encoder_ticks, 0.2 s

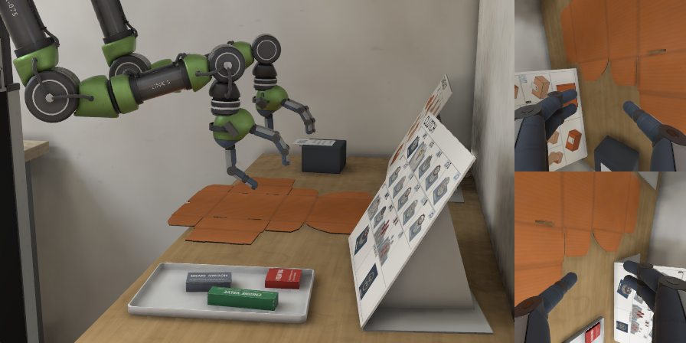R joints -19 12 94 0 -108 7, 594 -58 1014, 60 13 -79, 77 16 62, 65, tips 0 -42 146, 12 41 146, -12 41 146. L joints 14 10 97 -1 -108 -26, 593 310 1016, 61 -13 -78, -77 16 -62, 65, tips 0 42 145, 12 -41 147, -12 -41 147. Torso joints 795. Base. Camera 904 -1536 1367, -21 95 -23, 98 22 -1
1836,2186,3112,2052,824,2124,65,0,-42,146,12,41,146,-12,41,146,2205,2162,3147,2038,822,1753,65,0,42,145,12,-41,147,-12,-41,147,795,0,0,2048

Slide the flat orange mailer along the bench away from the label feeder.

1844,2200,3046,2052,876,2116,66,0,-41,145,12,41,147,-12,41,147,2202,2176,3078,2038,875,1756,66,0,42,146,12,-40,146,-12,-40,146,795,0,0,2048
